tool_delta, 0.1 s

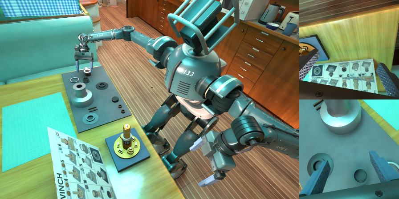R -386 649 938, 4 81 -58, -100 -1 -8, 75. L 209 519 250, -34 94 -1, 6 1 -100, 110. Base. Camera 772, 6 68 73, 100 -9 0

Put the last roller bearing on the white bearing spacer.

R456516507494499508500 L500500500 B500500500
